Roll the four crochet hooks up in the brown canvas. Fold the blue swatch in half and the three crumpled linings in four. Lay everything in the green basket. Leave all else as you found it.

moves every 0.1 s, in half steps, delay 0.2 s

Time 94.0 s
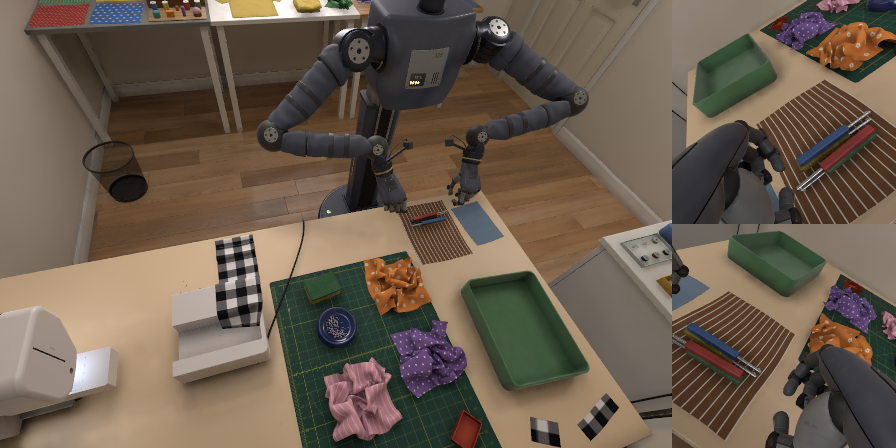C554 R572714424523597510539500408009t518530606i518564608m507544574r490540566l479540559e469665444 L621714436476597497488500599008t517470606i518436608m507457574r490460566l478461559e703643485

hold
R500500500
hold
hold
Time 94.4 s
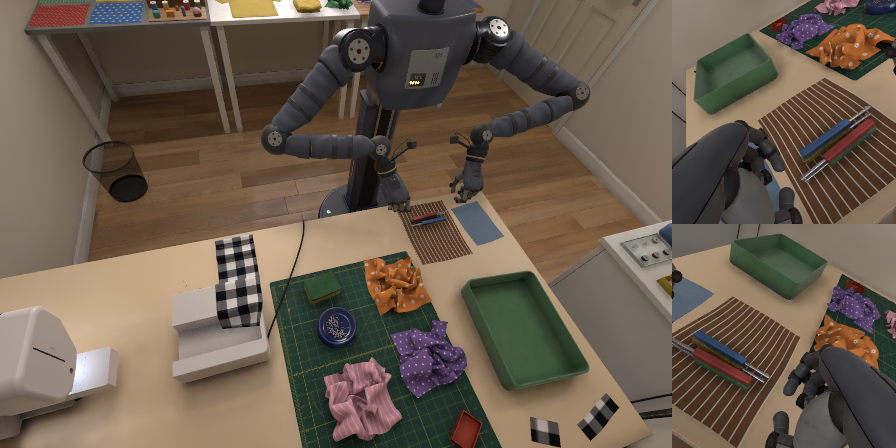C554 R573714424524597510538500408009t518530606i518564608m507544574r490540566l479540559e471667444 L622714437474597497489500599008t517470606i518436608m507457574r490460566l478461559e705642487

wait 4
Lt500500501i499500501
Lt500503505i498494508
Lt500517516i497480517
Lt502531517i497466515
Lt501536511i500466507
Lt499527502
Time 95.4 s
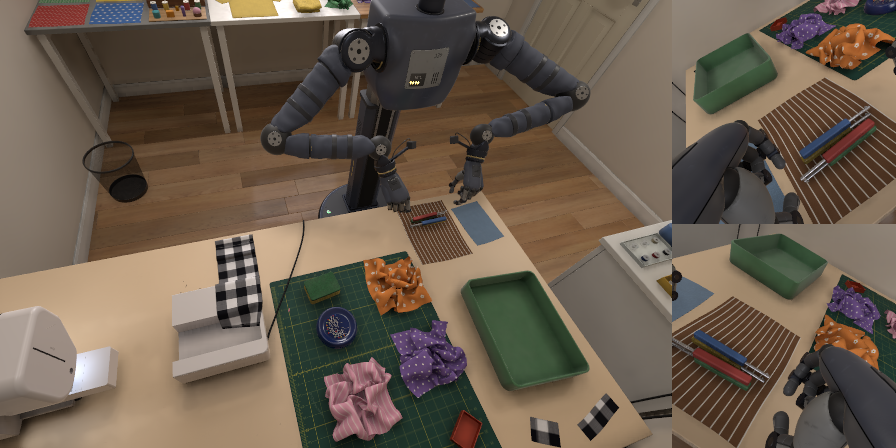C554 R573714424524597510538500408009t518530606i518564608m507544574r490540566l479540559e471667444 L622714437474597497489500599034t518485621i514416624m507457574r490460566l478461559e705642487

Lt497514499i501492498
Lt497505499
hold
Li500499500
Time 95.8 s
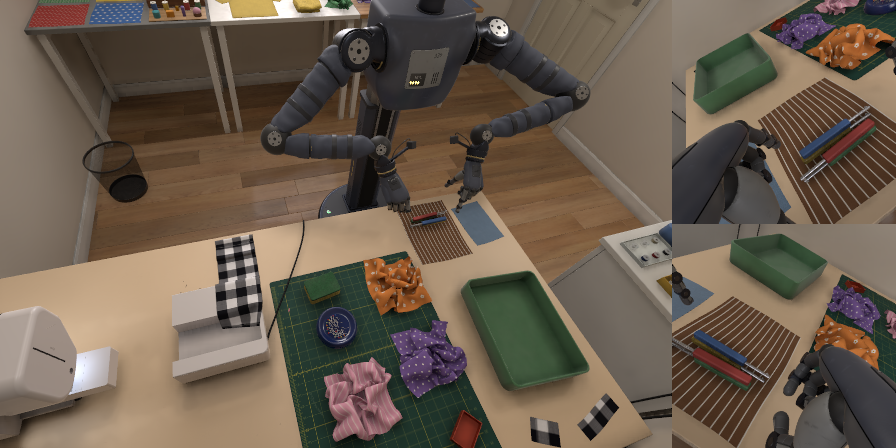C554 R573714424524597510538500408009t518530606i518564608m507544574r490540566l479540559e471667444 L622714437474597497489500599071t516512623i515395624m507457574r490460566l478461559e705642487

Ri500501501
Rt500497505i498505507
Rt500485515i497518516
Rt500472518i497533516
Rt499466512i499532508
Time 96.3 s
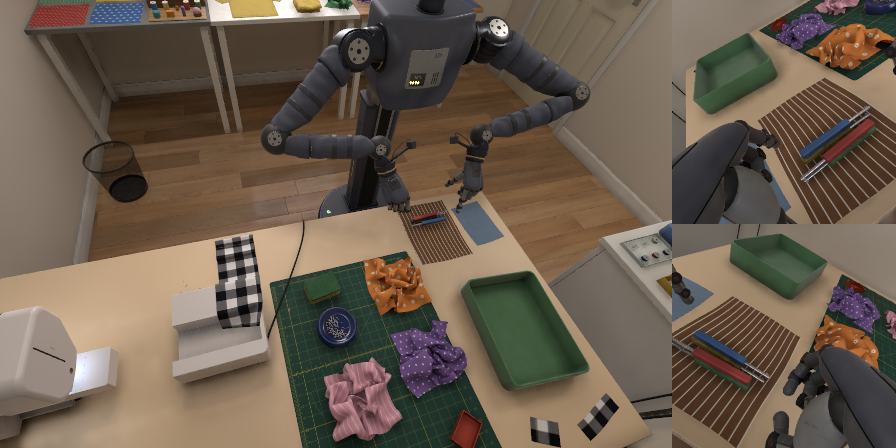C554 R573714424524597510538500408012t518528609i517567612m507544574r490540566l479540559e471667444 L622714437474597497489500599072t515512623i515394624m507457574r490460566l478461559e705642487

Rt498473503
Ri501509498
Rt498493499
hold
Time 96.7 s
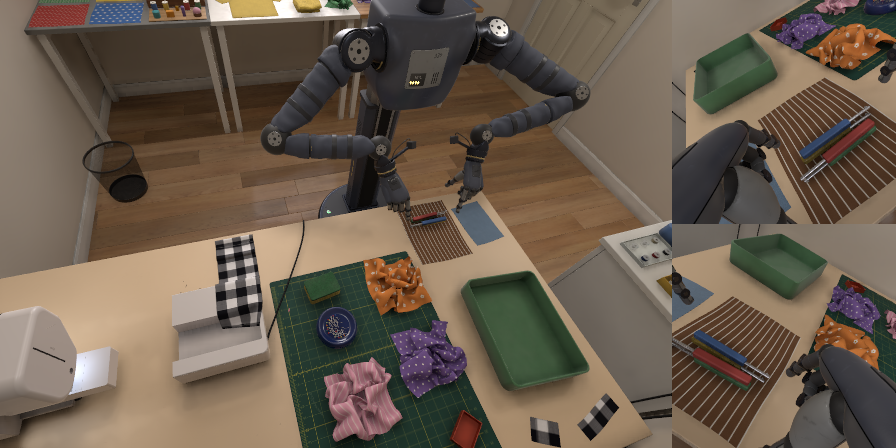C554 R573714424524597510538500408065t516492624i515602625m507544574r490540566l479540559e471667444 L622714437474597497489500599072t515512623i515394624m507457574r490460566l478461559e705642487

Ri500501500
Rt500499500
hold
hold
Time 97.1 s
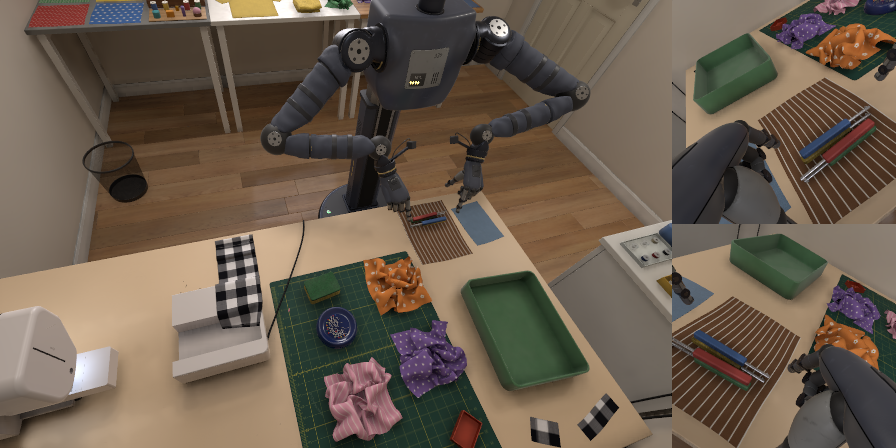C554 R573714424524597510538500408071t515488623i515605624m507544574r490540566l479540559e471667444 L622714437474597497489500599072t515512623i515394624m507457574r490460566l478461559e705642487

R501500502t500505501i500498500 L498502501t500499500i500502500
R504500503t500512501i500490501 L496502502t500491502i500510502
R505500506i500488501 L495502503500498500500t500489501i500512501
R506502508500502500500t500513500i500490500 L493502504t500485501i500516501
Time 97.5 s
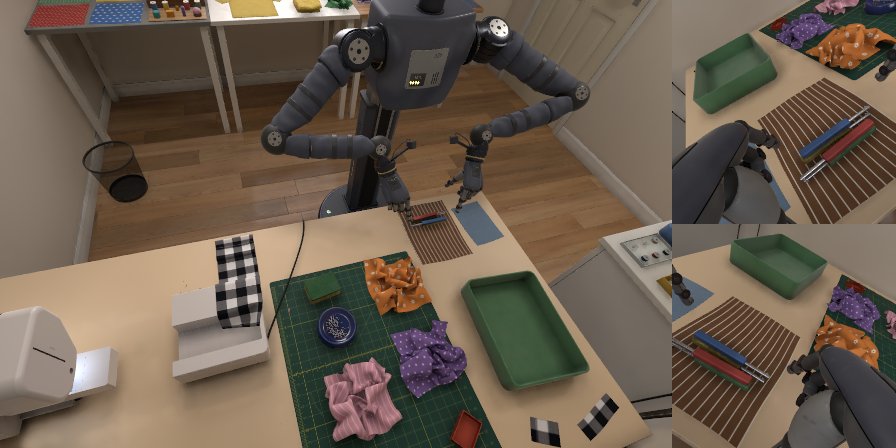C554 R574714425524597510538500408064t515493624i515600625m507544574r490540566l479540559e471667444 L622715437474597497489500599067t516510624i515398624m507457574r490460566l478461559e704643487

R509502509t500513500i500490499 L491502505499498503500t499489500i499513500
R510502511501502497500t500514500i500489500 L491504505499496503500t499489500i499513500
R510504511501504497500t500514500i500488500 L489506506t500489500i500512500
R510504511t500512500i500487500 L489506506500496500500t500489500i500512500
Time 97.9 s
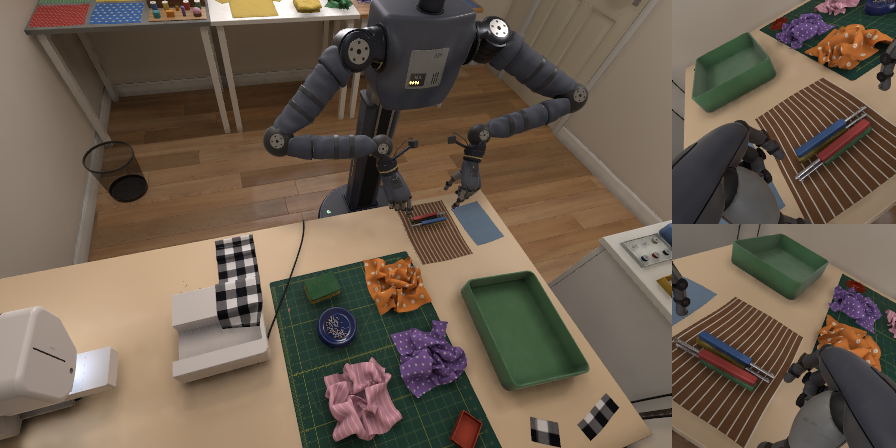C554 R575715426525596510537500407040t515509624i515585625m507544574r490540566l479540559e473670445 L620715438473596496486500599043t515494625i515416625m507457574r490460566l478461559e704644487

R512506510502502499500t500510500i500488500 L491506505498496501500t500490500i500512500
R512506510501504497500t500508500i500493500 L491506505499496503500t500491500i500505500
R511508508t500502500i500495500 L491510505t500491500i500505500
R509508509500504500500t500502500i500497500 L492510502501496502500t501498499i501506499
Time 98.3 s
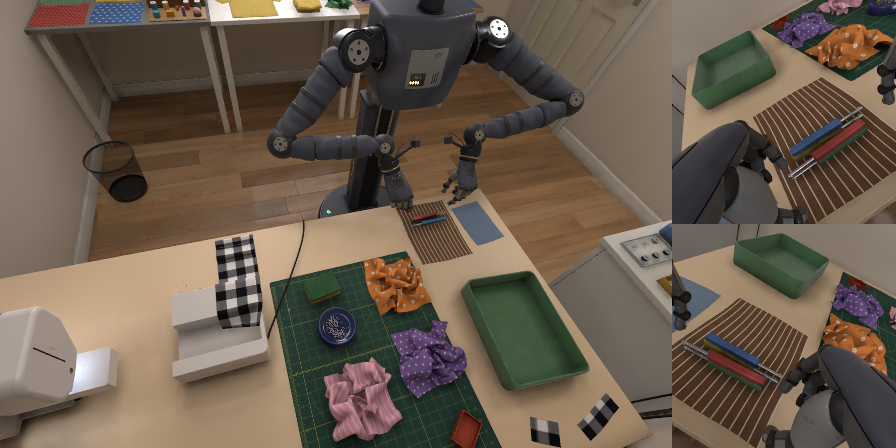C554 R578716428526596510535500406020t515522624i515571625m507544574r490540566l479540559e475673446 L618717439472596495484500599024t515482625i515429625m507457574r490460566l478461559e702647486

R510508506502504499500t500499500i500499500 L494510501499496503500t502484496i503521495m500500498r500500498l501500498
R510510506501504497500t501509498i501491498m500500499r500500499l500500499 L493510499t500497499i500503499m499500500r500500501l501500500e495506494
R509512504t500503500i500499500m500500501r499500500l500499500 L495512498t501484497i502511497m500500499r500500499l500500499
R506514503t501507499i501493499m499500500r500500499 L496512497500498500500t499504502i498489503m500500502r500500501l500500501
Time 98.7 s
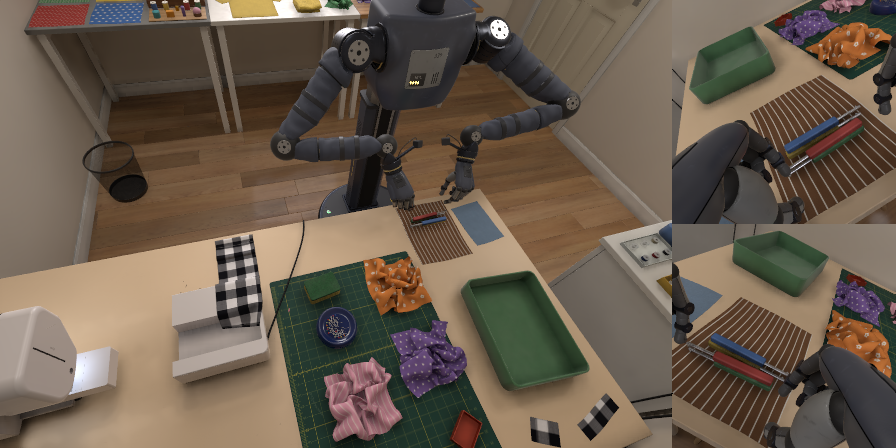C554 R580718430528596509532500405016t515524624i516568625m507544574r490540566l479540559e477675448 L616719439471596494481500598005t516470623i517443623m506457573r490460565l479461558e701650485

R505514502502502499500t500498501i499503501m500500501r500500501l500500501 L496512500501498502500
R505514502 L496512500t499508502
R505514502 L498512501
R505514502499500498500e504504498 L500512500
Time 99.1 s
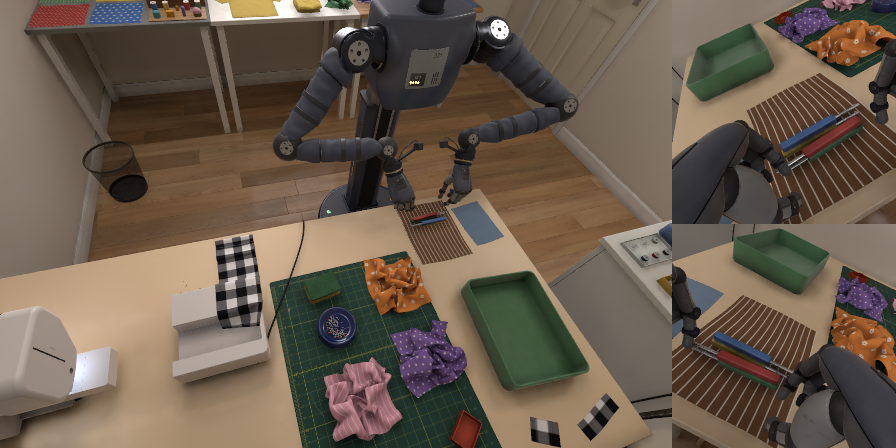C554 R581720430528595510531500405011t516528624i516565625m506544574r490540566l479539559e478677448 L615721439470595494481500598011t515472624i515434625m507457574r490460566l479461559e700651485

R503514501i500501500 L500512500498498501500
R502510499 L500510500
R501506502500502500500 L500506500
R501504502 L498504501
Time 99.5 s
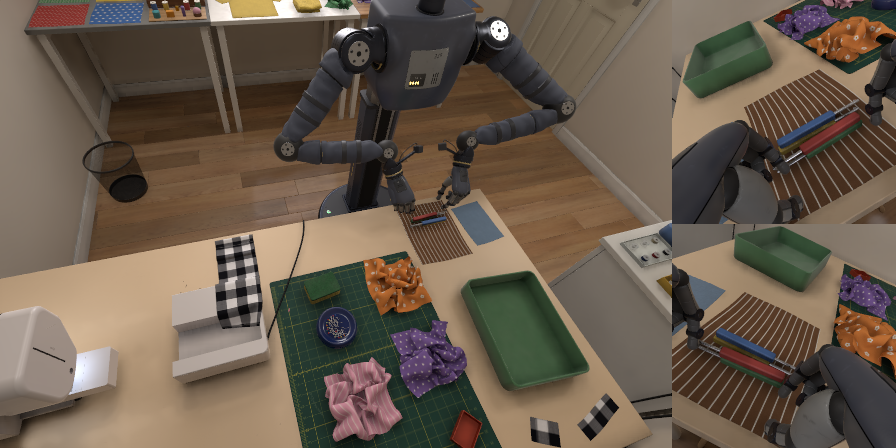C554 R582724430529595509531500405014t515526624i515568625m507544574r490540566l478539560e479678449 L615724439470595493480500598014t515474624i515433626m507457575r490460566l479461559e699653485

R500504500
hold
hold
hold
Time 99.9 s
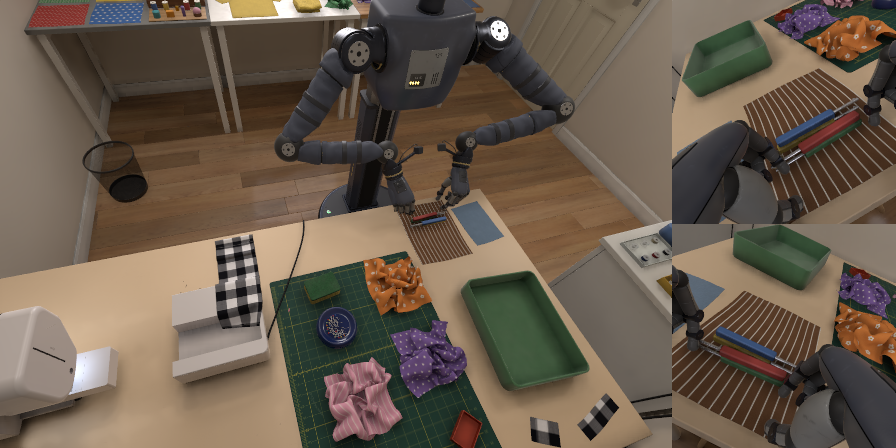C554 R582724431529595509530500405014t515526624i515568625m507544574r490540566l478539560e479678449 L615724439470595493480500598014t515474624i515433626m507457575r490460566l479461559e699654485

R498508501 L500508500
R497516499 L501516502
R496520500 L499520503
R496518500 L499518503
L499512503
